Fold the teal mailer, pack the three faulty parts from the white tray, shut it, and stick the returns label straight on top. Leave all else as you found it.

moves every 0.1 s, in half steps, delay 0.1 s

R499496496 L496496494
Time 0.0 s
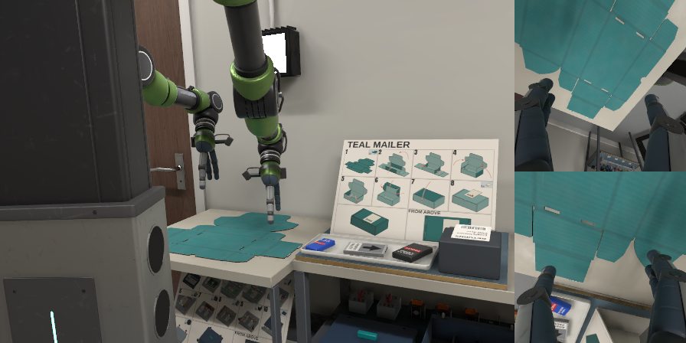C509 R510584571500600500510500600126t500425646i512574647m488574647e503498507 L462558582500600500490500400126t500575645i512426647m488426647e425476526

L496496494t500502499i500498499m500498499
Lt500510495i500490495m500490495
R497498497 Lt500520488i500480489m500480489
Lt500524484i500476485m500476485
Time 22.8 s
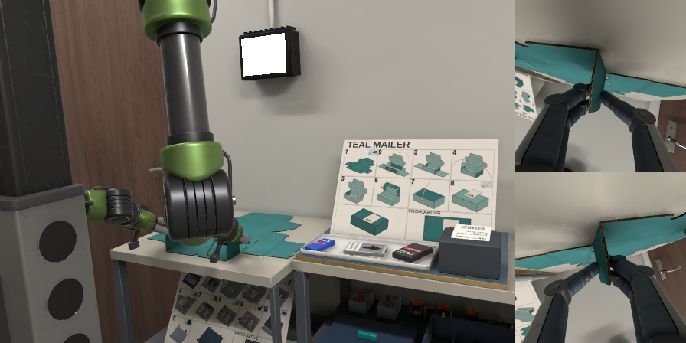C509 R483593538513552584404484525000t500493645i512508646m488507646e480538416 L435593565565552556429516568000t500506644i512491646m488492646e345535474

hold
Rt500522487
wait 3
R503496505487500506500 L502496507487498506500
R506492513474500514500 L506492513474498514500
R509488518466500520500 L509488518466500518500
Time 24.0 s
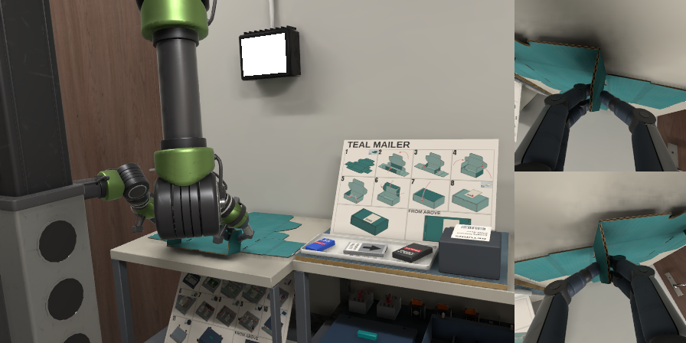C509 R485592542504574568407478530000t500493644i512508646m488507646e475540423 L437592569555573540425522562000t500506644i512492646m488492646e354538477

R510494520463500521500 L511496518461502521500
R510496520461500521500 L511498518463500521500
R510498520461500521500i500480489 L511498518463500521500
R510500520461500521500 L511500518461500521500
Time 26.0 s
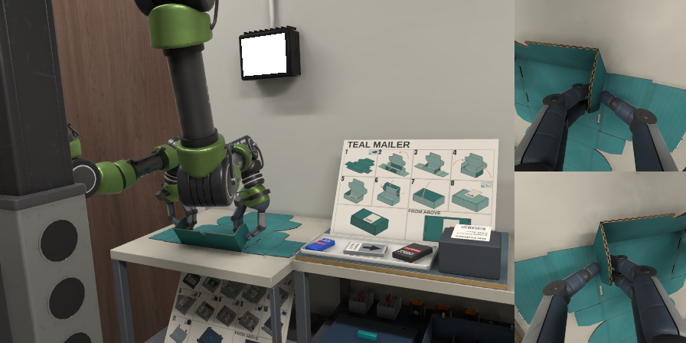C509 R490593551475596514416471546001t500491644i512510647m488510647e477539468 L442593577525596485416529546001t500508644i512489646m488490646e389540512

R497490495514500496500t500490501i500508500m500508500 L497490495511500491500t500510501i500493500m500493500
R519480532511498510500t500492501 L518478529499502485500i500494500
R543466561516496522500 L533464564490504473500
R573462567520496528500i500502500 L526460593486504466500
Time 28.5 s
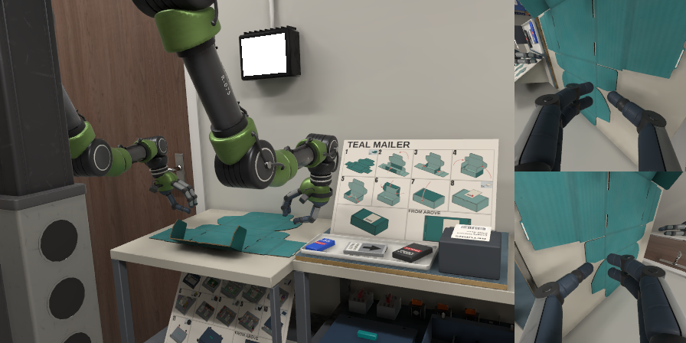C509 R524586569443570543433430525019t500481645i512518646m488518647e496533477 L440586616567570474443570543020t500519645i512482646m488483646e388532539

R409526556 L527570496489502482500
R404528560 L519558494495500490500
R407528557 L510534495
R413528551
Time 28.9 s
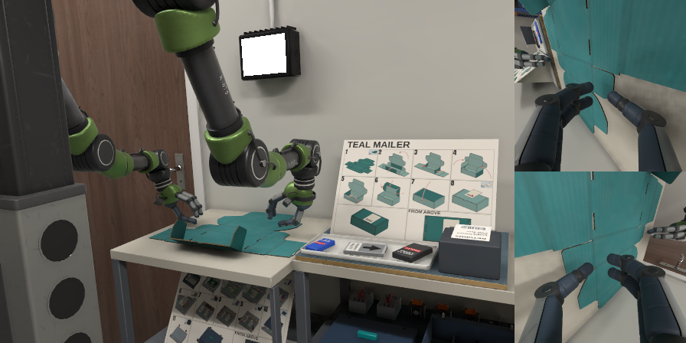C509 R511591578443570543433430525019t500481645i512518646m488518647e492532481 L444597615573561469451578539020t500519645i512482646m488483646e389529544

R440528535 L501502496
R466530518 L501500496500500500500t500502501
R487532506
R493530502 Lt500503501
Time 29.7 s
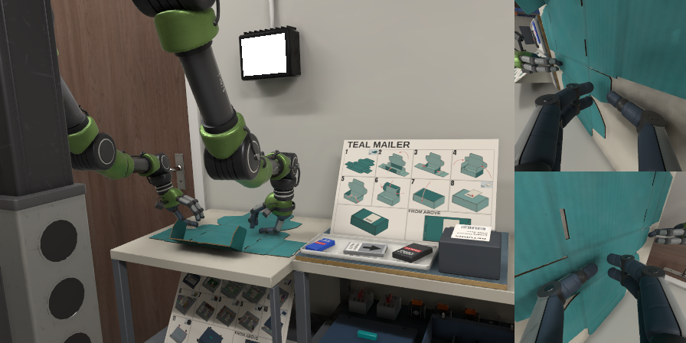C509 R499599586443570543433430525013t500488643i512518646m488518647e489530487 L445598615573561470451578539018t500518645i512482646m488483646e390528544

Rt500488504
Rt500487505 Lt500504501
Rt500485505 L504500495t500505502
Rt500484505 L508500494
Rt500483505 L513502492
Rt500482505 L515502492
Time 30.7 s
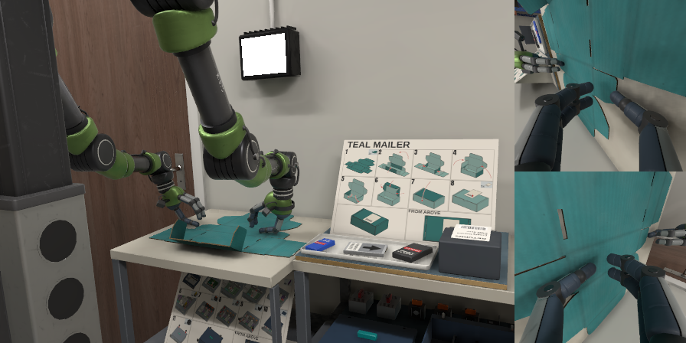C509 R499599586443570543433430525015t500485644i512518646m488518647e489530487 L446596614573561470451578539025t500524647i512482646m488483646e390529543

L518462489503500505500t500496499
Rt500478505 L525462487507500511500t500494499
Rt500477505 L534466482508498513500t500492498
Rt500477505 L541470478506498513500t500491498
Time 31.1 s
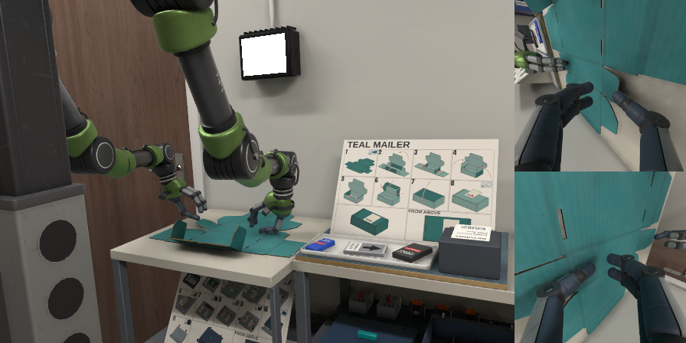C509 R498598586443570543433431526016t500484645i512518646m488518647e489530487 L448590613570566472447574542026t500526647i512482646m488483646e391530540

Rt500476504 L545476473504500508500t500491498
Rt500476504 L548484472t500494499
L550496470
Rt500475504 L548504470t500503502
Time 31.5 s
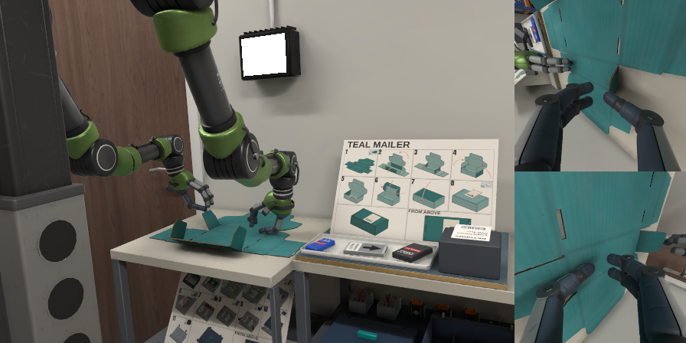C509 R498598586443570543433430525017t500484645i512518646m488518647e489530487 L455585609566570475443569544013t500513643i512482646m488483646e394531537

Rt500474504 L549508474t500504502
L547512474t500504501
Rt500473504 L549520474
Rt500473504 L549526472
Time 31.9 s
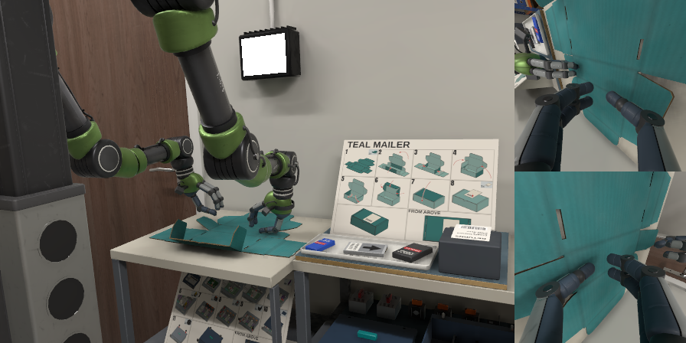C509 R498598586443570543433430525017t500483645i512518646m488518647e489530487 L464587604567570474443570543018t500518645i512482646m488483646e396532535

Rt500472504 L546536475
R499514496 L539542479
R507500492t500472504 L528544484
R518482485t500472504 L516538491
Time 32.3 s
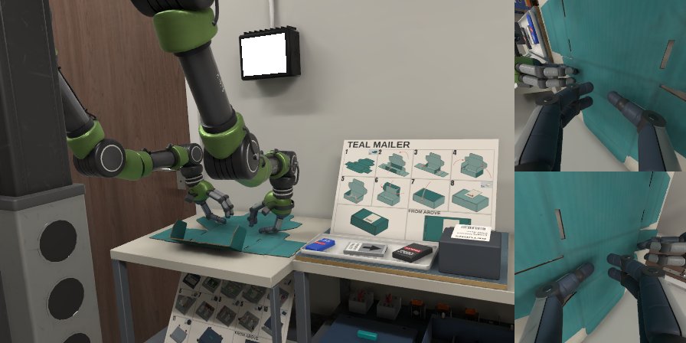C509 R498598586443570543433430525018t500482645i512518646m488518647e489530487 L472594600567570474443570543019t500519645i512482646m488483646e399532534

R544470468t500473504 L508524496
R568468455t500478502 L503510497
R584474446t500487501
R591480444t500499500 Lt500502501
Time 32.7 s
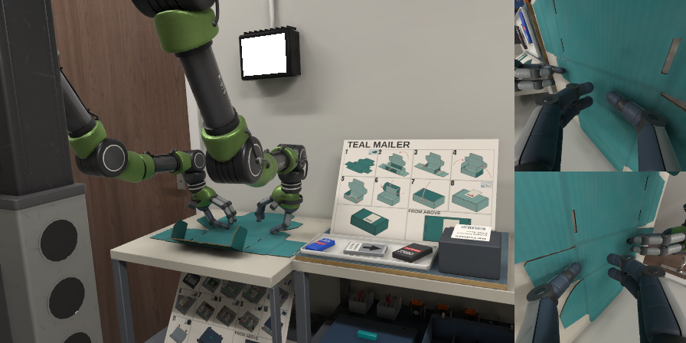C509 R506593581443570543433430526040t500461649i512518646m488518647e490531484 L473598600567570474443570543018t500517645i512482646m488483646e400531534

R592484446t500512499
R586488451t500520497 Lt500503501
R558492465t500518497
Rt500512497
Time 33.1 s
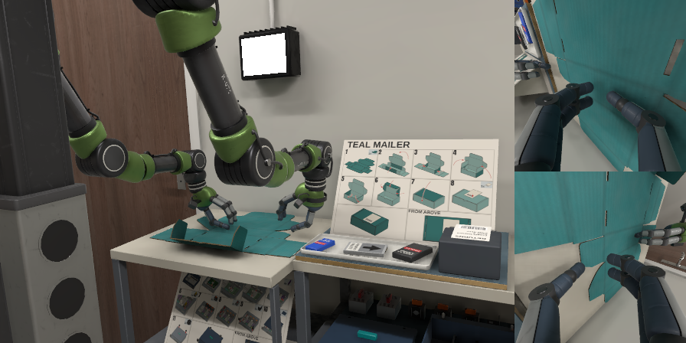C509 R522590572443570543433430525029t500472647i512518646m488518647e496532480 L473598599567570474443570543018t500518645i512482646m488483646e400531534

Lt500503501
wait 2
Lt500504501
hold
R499496497
hold
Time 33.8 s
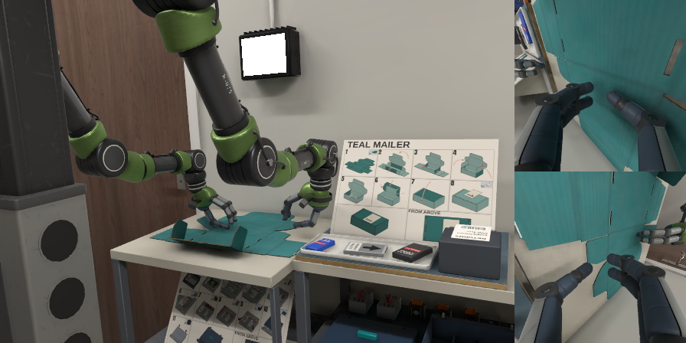C509 R524590571443570543433430525020t500480645i512518646m488518647e497532479 L473598599567570474443570543018t500518645i512482646m488483646e400531534

hold
Lt500505501
hold
Lt500505502
L496494501
L483462507t500505502
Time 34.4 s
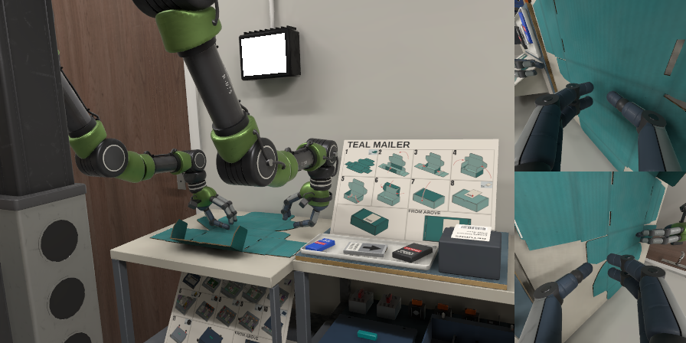C509 R524590571443570543433430525020t500480645i512518646m488518647e497532479 L473598599567570474443570543019t500518645i512482646m488483646e400531534

L466432518
L442428533t500500499
R497498497 L418452544t500497499
L401478551
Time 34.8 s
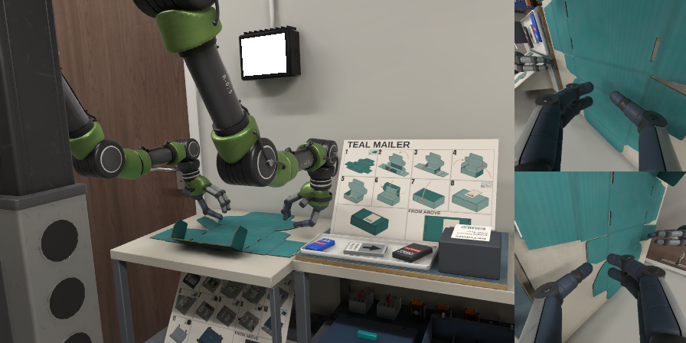C509 R524590571443570543433430525020t500480645i512518646m488518647e497532479 L467588603567570475443570543023t500522646i512482646m488483646e398532534

L392490557
L389496560
L397498556
L428500537
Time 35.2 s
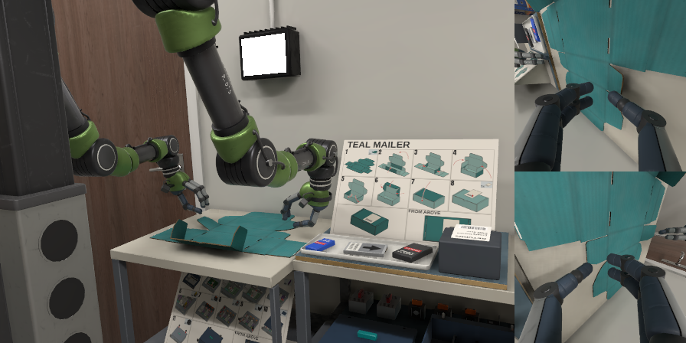C509 R524590571443570543433430525020t500480645i512518646m488518647e497532479 L447586614567570474443570543020t500520646i512482646m488483646e392531538

L465500518
hold
hold
L501498496
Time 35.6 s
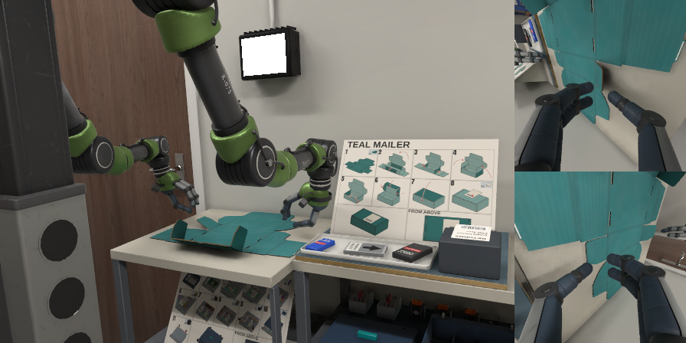C509 R524590571443570543433430526020t500480645i512518646m488518647e497532479 L441586618567570474443570543020t500520646i512482646m488483646e389530541

R493500502 L504502495
R466504518 L516520489
R435510535 L532540481
R412514548 L535550478
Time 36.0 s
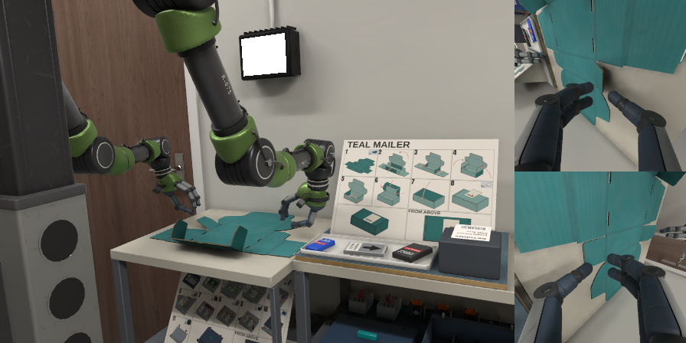C509 R521590573443570543433430525020t500480645i512518646m488518647e496532479 L443588617567570474443570543020t500520646i512482646m488483646e390530541

R405514550 L527544482
R408514549 L515528488
R418516544 L504512495500498500500
R444522530
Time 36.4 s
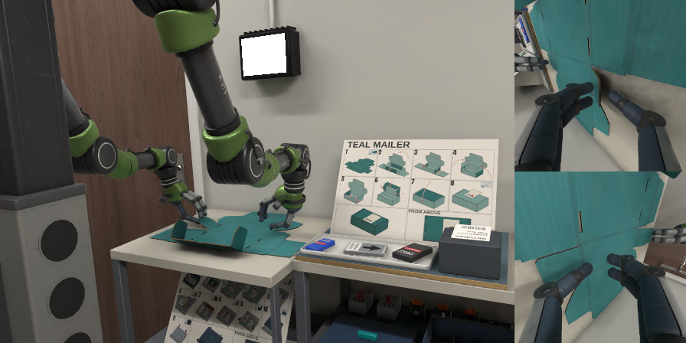C509 R504593582443570542433430526020t500480645i512518646m488518647e491531483 L447596614567570474443570543020t500520646i512482646m488483646e391530540

R470526515 L499498497
R489528503
R494528500
R496518499
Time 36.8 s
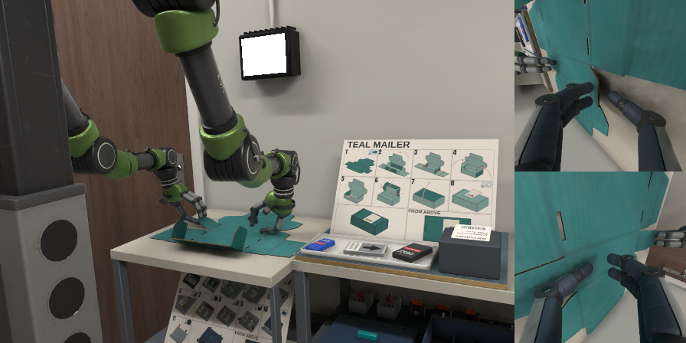C509 R499598585443570543433430525018t500483644i512518646m488518647e489530486 L447596614567570474443570543020t500520646i512482646m488483646e391530540

Rt500497502
Rt500494503
Rt500492504
Rt500490504
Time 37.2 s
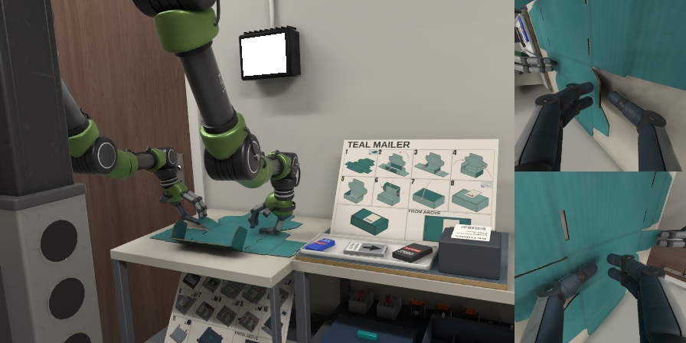C509 R499599585443570543433430525013t500487643i512518646m488518647e489530486 L447596614567570474443570543020t500520646i512482646m488483646e392530540

Rt500489504
Rt500488504
Rt500487504 L498498499
Rt500485504 L498496499
Rt500484504
Rt500484504
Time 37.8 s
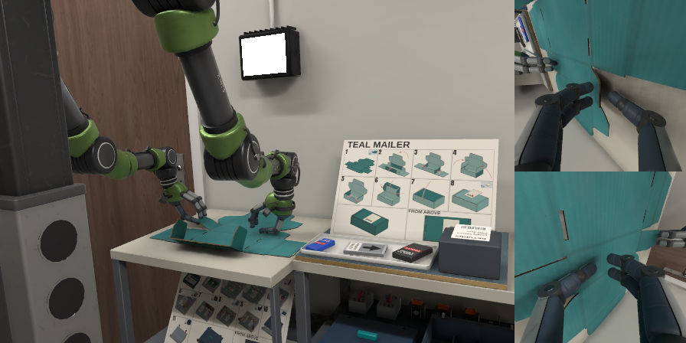C509 R499599585443570543433430525014t500486644i512518646m488518647e489530487 L447595614567570475443570543020t500520646i512482646m488483646e391530540

R497510497t500483504
Rt500482505
hold
R497512497t500481505 L503500497
Rt500480504 L513500492
Rt500480504 L518494489499502497500
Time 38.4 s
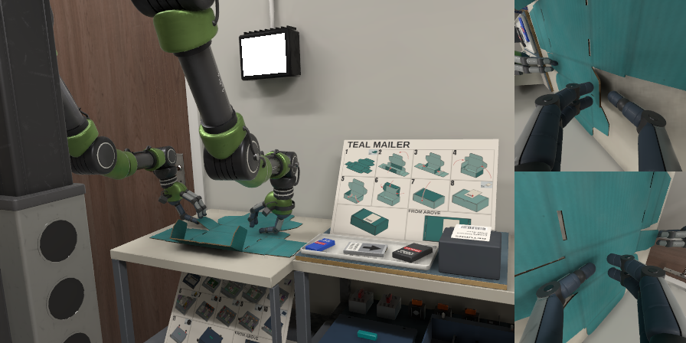C509 R499598585443570543433430525016t500485645i512518646m488518647e489530487 L447595614567570475443570543020t500520646i512482646m488483646e391530540

Rt500479504 L516484491496502492500
L518478489
Rt500478504 L524476485500500500500
Rt500477504 L534476482504500508500
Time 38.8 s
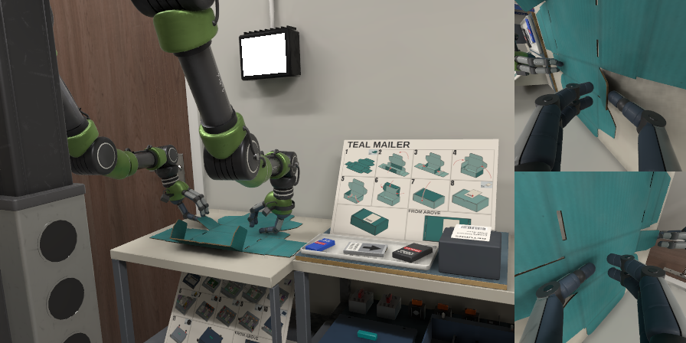C509 R499598585443570543433430525017t500484645i512518646m488518647e489530487 L450593612569567473445573542020t500520646i512482646m488483646e392531539

L536474480
Rt500477504 L539474479t500499499
Rt500476504 L541478478
L544484477
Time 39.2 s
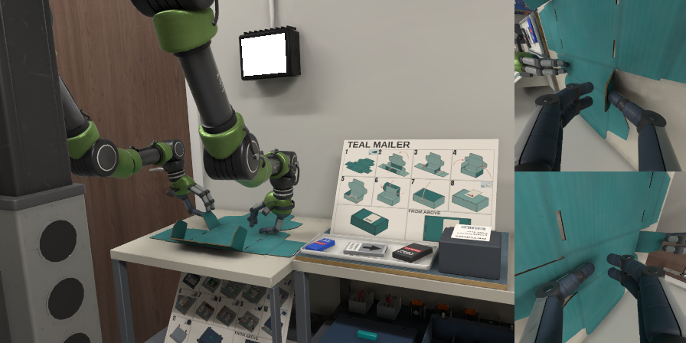C509 R498598586443570543433430525017t500483645i512518646m488518647e489530487 L455589609566570474443570543021t500520646i512482646m488483646e394532537

Rt500475504 L547492474
L551504473t500498500
Rt500475504 L552516471
Rt500474504 L549528472
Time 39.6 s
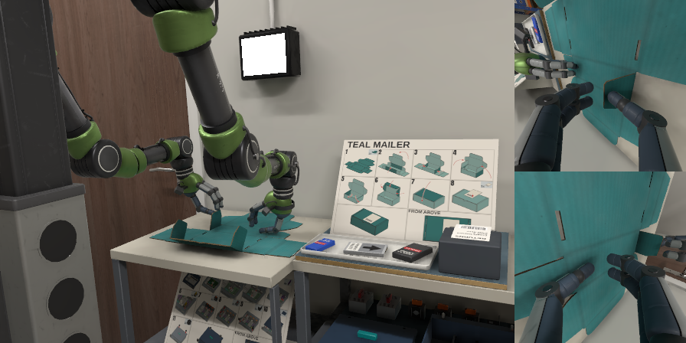C509 R498598586443570543433430525018t500483645i512518646m488518647e489530487 L464587604566570474443570543020t500520645i512482646m488483646e397532535

L544540475
R504506493 L534544482
R512488489t500473504 L523544489
R533474477t500474504 L513532494
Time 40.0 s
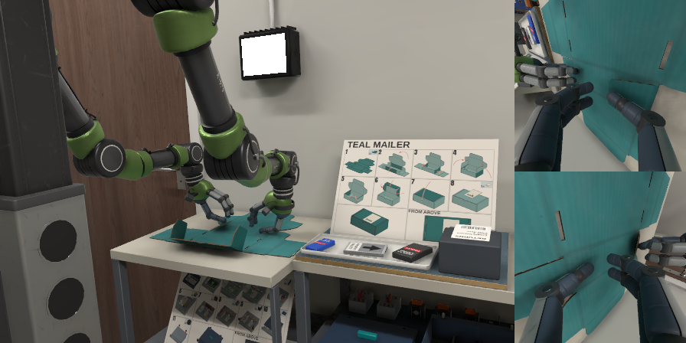C509 R498598586443570543433430525019t500482645i512518646m488518647e489530487 L472593600566570474443570543018t500518645i512482646m488483646e400531534

R556466464 L506518496t500501500
R575470451t500485502
R586476446t500494501 Lt500507502
R592482446t500507500 Lt500508503
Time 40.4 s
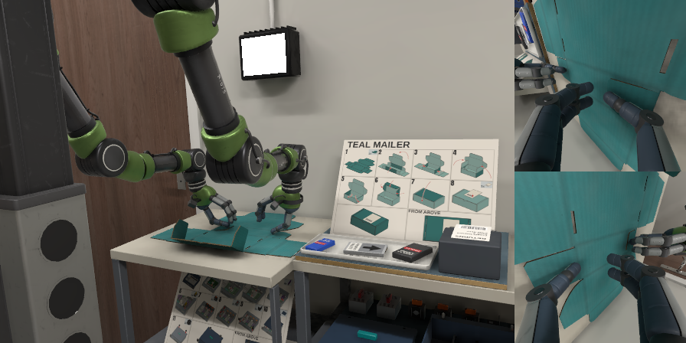C509 R507593581443570543433430526041t500460649i512518646m488518647e491531483 L473597600567570474443570543014t500513643i512482646m488483646e400531534

R592486446t500519497 Lt500509503
R573490457t500520496 Lt500510503
R542494474t500515497 Lt500511504
Rt500507498 Lt500512504
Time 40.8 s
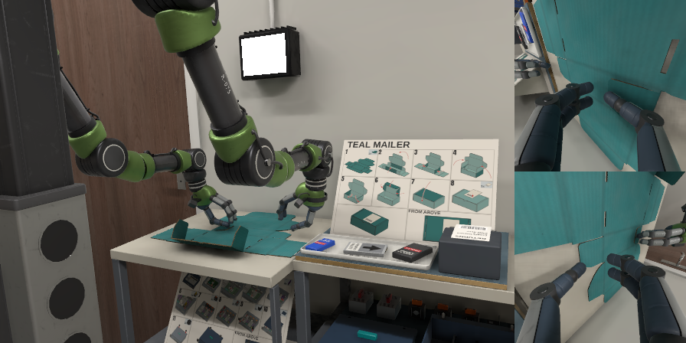C509 R523590572443570543433430525027t500474647i512518646m488518647e496532479 L473597599567570474443570543014t500514643i512482646m488483646e400531534

Lt500513504
Lt500513504
Lt500514504
R497510501504500506500 Lt500515504
R494528504509498518500 Lt500516504
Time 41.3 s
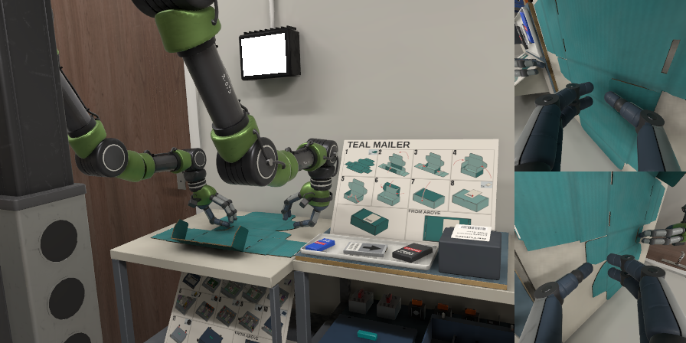C509 R524590571443570543433430525020t500481645i512518646m488518647e497532479 L473597599567570474443570543015t500515644i512482646m488483646e400531534

R489542507512498521500 Lt500517505
R489544509508498515500 Lt500517505
R485536508 Lt500518505
R485520508
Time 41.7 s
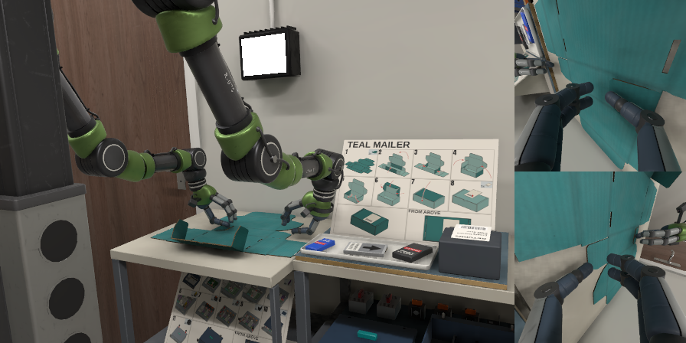C509 R523596572435561546441422521020t500481645i512518646m488518647e500530481 L474596599567570474443570543016t500516645i512482646m488483646e400531534

R485508508 Lt500519504
R485502508
R487496506 Lt500520504
R492486504
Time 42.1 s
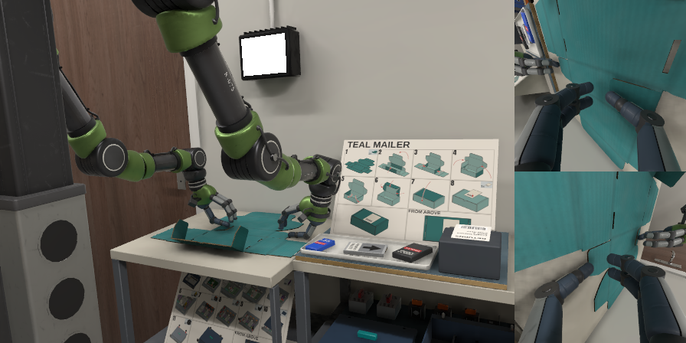C509 R520598573435561545441422520019t500482645i512518646m488518647e499530482 L474596599567570474443570543017t500516645i512482646m488483646e400531534

R492476504 Lt500521504
R490468505
R487464508499500497500t500502500 Lt500522504
R480462510497502491500t500503500
